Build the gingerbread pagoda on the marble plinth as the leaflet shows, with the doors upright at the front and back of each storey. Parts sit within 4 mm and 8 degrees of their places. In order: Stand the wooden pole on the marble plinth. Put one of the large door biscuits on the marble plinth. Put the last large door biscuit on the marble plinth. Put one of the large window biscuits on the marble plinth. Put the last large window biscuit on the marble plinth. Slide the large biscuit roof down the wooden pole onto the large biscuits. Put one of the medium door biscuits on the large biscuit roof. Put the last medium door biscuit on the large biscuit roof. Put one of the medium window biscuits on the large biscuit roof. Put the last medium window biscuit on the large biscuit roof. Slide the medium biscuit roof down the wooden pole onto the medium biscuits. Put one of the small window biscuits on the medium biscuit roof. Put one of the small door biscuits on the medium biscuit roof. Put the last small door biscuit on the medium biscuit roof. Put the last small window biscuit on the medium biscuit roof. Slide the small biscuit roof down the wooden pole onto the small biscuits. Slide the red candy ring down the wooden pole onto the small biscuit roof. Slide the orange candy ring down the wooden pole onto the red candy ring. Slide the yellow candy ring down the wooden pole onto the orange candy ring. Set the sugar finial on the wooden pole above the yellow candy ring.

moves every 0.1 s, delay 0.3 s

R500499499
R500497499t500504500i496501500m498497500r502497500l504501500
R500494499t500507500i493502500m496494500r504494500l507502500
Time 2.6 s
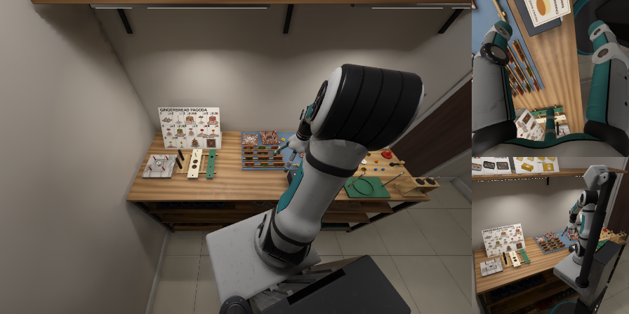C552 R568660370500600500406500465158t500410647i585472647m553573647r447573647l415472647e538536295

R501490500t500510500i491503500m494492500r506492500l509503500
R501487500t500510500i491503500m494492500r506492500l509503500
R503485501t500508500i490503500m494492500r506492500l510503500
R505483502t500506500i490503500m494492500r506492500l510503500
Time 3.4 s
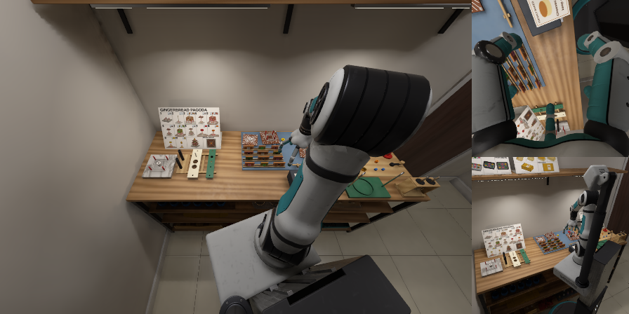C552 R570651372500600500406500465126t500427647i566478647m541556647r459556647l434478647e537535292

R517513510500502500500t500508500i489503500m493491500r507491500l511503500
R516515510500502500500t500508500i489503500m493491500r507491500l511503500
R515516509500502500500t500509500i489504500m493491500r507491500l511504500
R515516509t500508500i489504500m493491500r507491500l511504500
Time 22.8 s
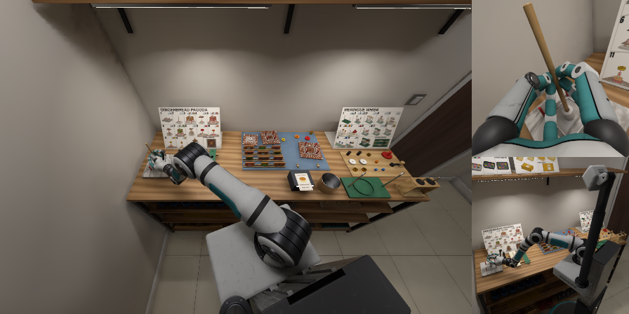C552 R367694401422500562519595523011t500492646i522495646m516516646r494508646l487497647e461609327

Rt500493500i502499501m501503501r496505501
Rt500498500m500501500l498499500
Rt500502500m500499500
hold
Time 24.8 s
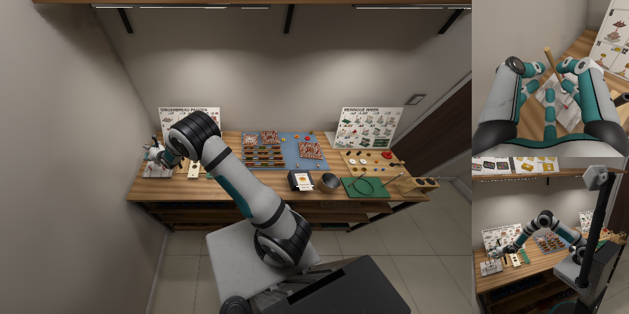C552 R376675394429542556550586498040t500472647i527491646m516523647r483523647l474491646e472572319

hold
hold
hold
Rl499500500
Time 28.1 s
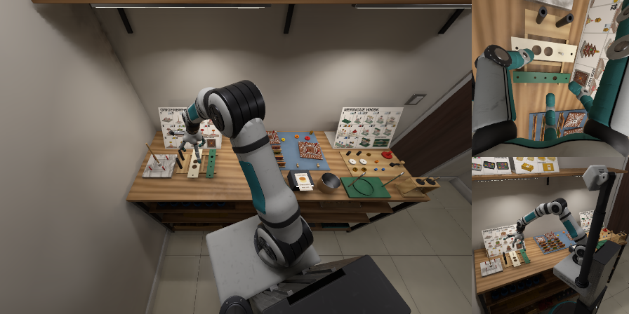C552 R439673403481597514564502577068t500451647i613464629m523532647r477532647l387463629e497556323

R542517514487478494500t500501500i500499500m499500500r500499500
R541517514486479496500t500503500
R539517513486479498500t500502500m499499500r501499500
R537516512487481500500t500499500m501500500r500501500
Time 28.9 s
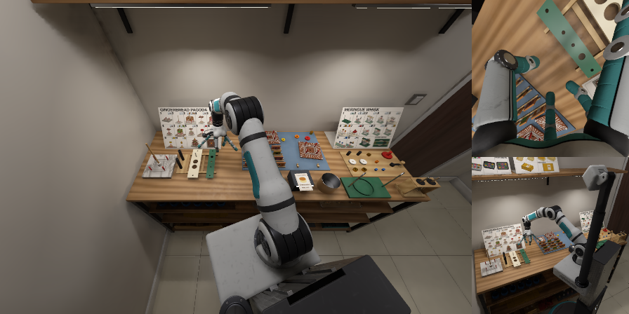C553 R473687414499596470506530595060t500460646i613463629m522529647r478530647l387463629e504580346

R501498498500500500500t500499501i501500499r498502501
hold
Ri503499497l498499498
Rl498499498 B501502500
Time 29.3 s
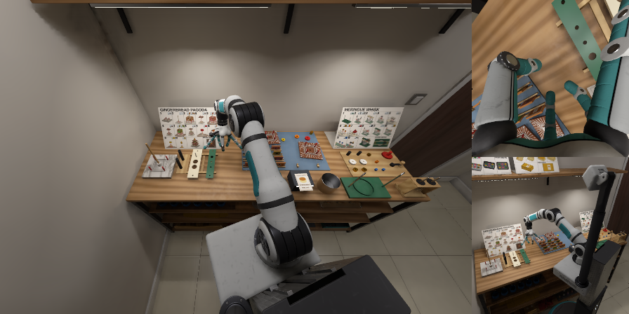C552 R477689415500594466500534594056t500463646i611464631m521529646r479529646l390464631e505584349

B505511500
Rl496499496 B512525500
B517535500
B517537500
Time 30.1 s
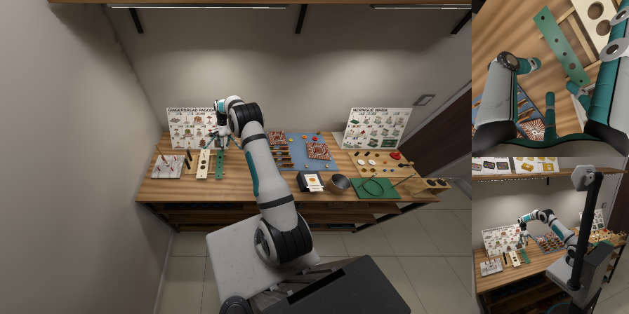C553 R477689415500594466500534594058t500463646i612464630m522530646r478530647l390464632e508585349

B500501500
R496501499 B502503500
B503505500
B503506500
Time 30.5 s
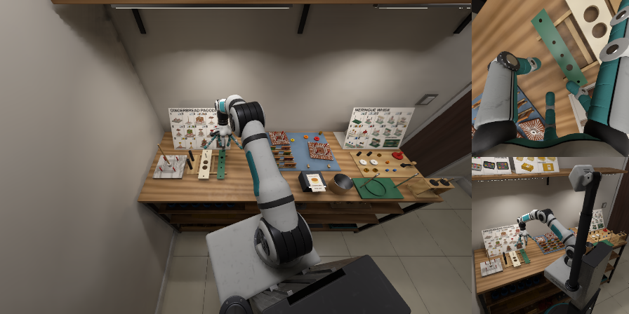C553 R477689415500594466500534594058t500463646i612464630m522530646r478530647l390464632e504584349

B502506500
B503506500
B503507500
B504508500
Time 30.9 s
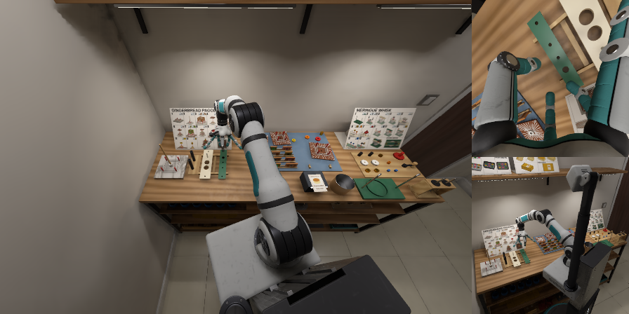C553 R477689415500594466500534594058t500463646i612464630m522530646r478530647l390464632e505585349

B504509500
B504509500
B504509500
B505510500
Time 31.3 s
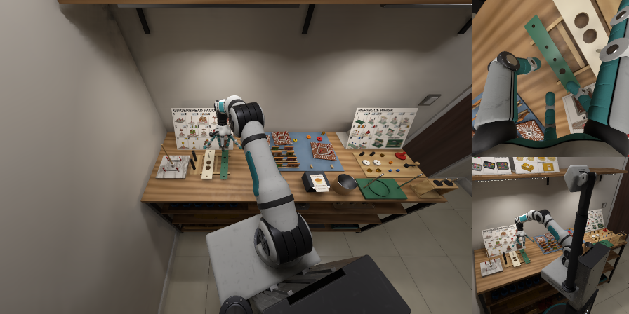C553 R476689415500594466500534594058t500463646i612464630m522530646r478530647l390464632e505584349

B505510500
B505510500
B504510500
B504510500
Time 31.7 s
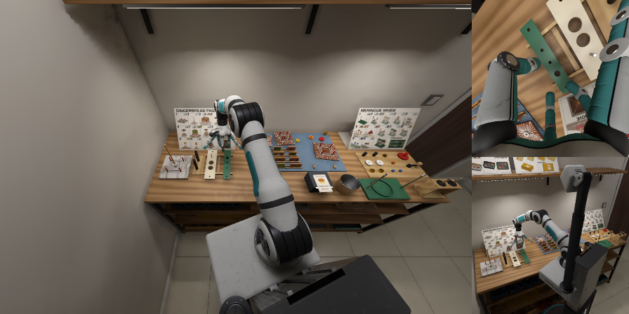C552 R476689415500594466500534594058t500463646i612464630m522530646r478530647l390464632e505584349

B504510500
B505509500
B504509500
B504508501
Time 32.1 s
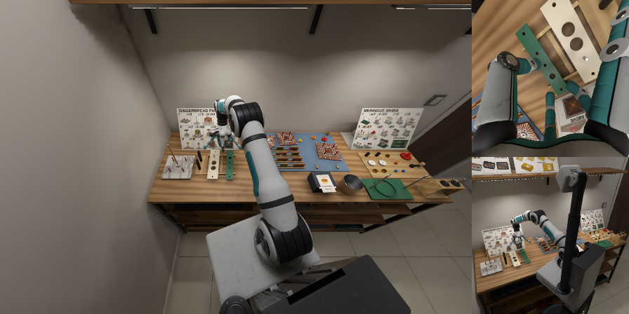C552 R477689415500594466500534594058t500463646i612464630m522530646r478530647l390464632e505584349

B504508500
B504507500
B503507500
B502506500
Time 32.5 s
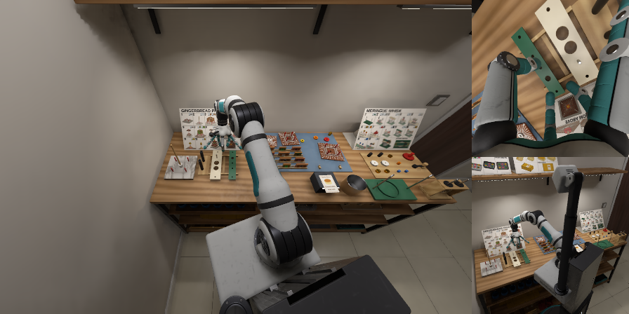C552 R477689415500594466500534594058t500463646i612464630m522530646r478530647l390464632e505584349

B502505500
B502504500
B502503500
B501503500
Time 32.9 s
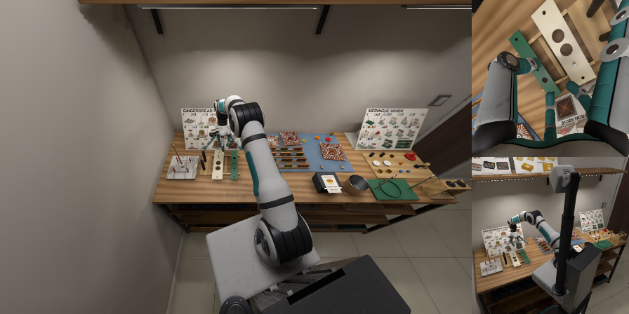C552 R477689415500594466500534594058t500463646i612464630m522530646r478530647l390464632e505584349

hold
hold
hold
hold
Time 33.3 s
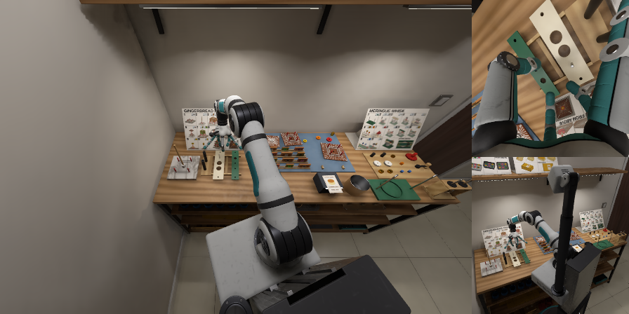C553 R477689415500594466500534594058t500463646i612464630m522530646r478530647l390464632e505584349

B501501500
hold
B501502500
B501502500
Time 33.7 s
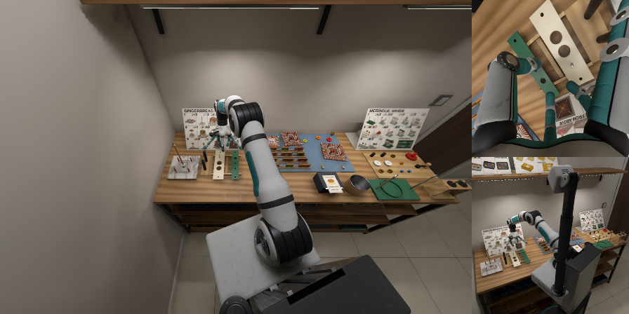C552 R476689415500594466500534594058t500463646i612464630m522530646r478530647l390464632e505584349

B501502500
B501502500
B501503500
B502504500
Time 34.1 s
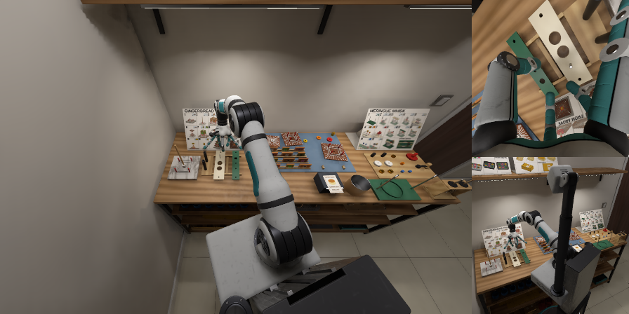C552 R477689415500594466500534594058t500463646i612464630m522530646r478530647l390464632e505584349

B502504500
B502503500
B501503500
B502504500
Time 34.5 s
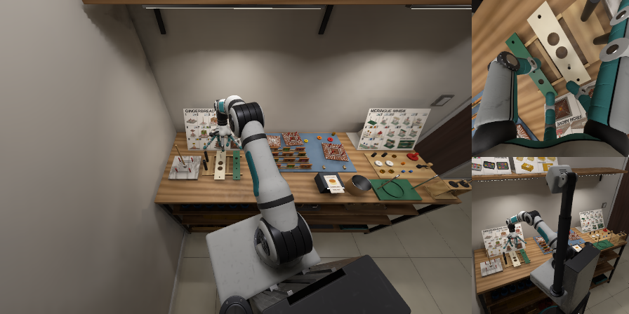C552 R476689415500594466500534594058t500463646i612464630m522530646r478530647l390464632e505584349

B502505500
B502505500
B502505500
B502504500
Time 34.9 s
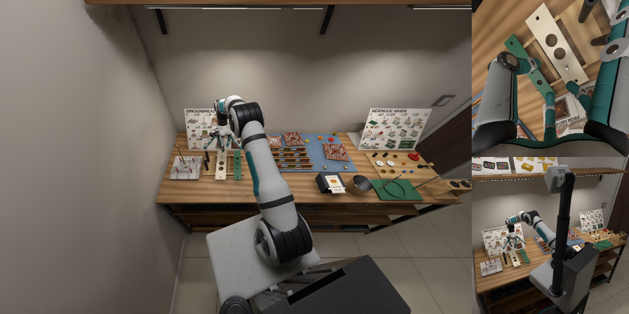C552 R476689415500594466500534594058t500463646i612464630m522530646r478530647l390464632e505584349

B502504500
B502505500
B503505500
B503505500
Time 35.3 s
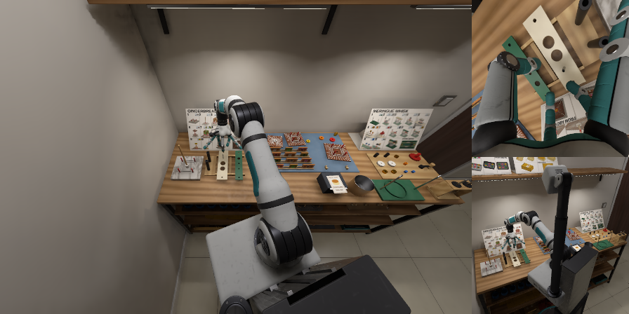C553 R477689415500594466500534594058t500463646i612464630m522530646r478530647l390464632e505584349

B502505500
B502505500
B502505500
B502505500
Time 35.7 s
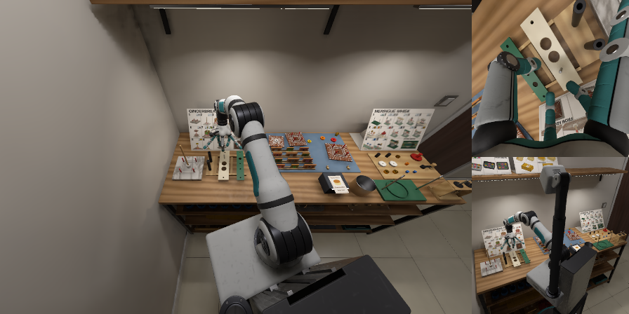C553 R477689415500594466500534594058t500463646i612464630m522530646r478530647l390464632e505584349

B502505500
B503505500
B503505500
B502505500
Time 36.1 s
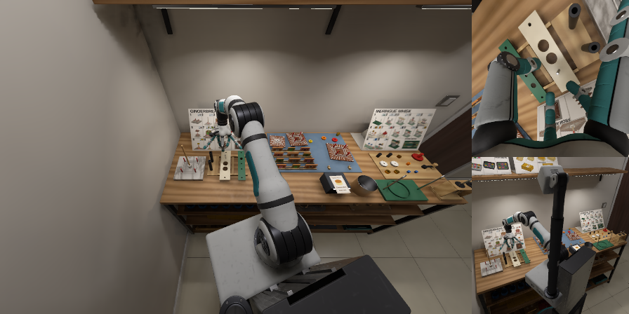C552 R477689415500594466500534594058t500463646i612464630m522530646r478530647l390464632e505584349

B502504500
B502504500
B502504500
B501504500
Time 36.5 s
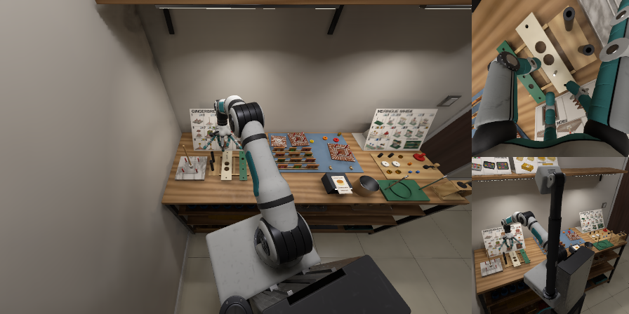C553 R477689415500594466500534594058t500463646i612464630m522530646r478530647l390464632e505584349

B501504500
B502503500
B502503500
B501503500
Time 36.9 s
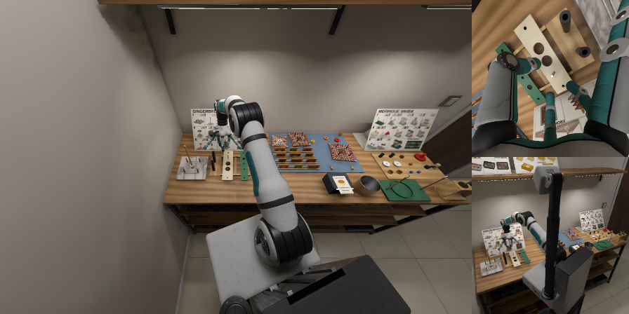C553 R477689415500594466500534594058t500463646i612464630m522530646r478530647l390464632e505584349

B501503500
hold
B501502500
hold
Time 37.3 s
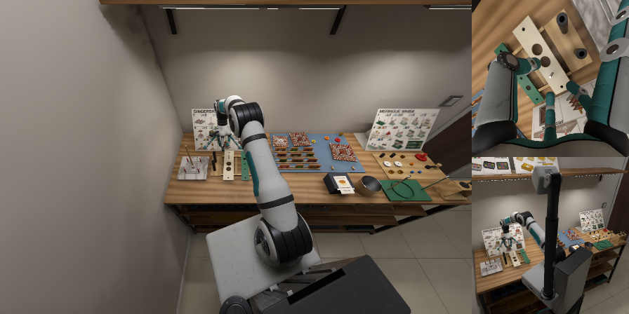C553 R477689415500594466500534594058t500463646i612464630m522530646r478530647l390464632e505584349

hold
B500501501
hold
B501502500
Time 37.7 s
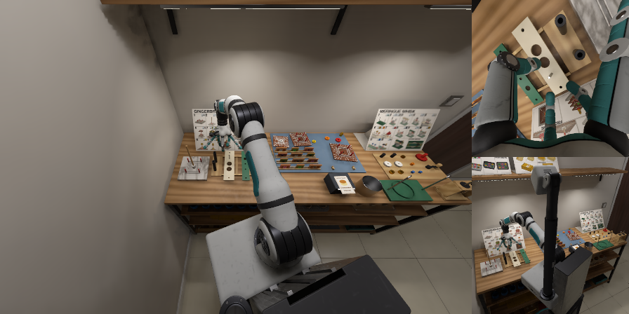C553 R477689415500594466500534594058t500463646i612464630m522530646r478530647l390464632e505584349

B505510500
B512524500
B518538500
B522546500
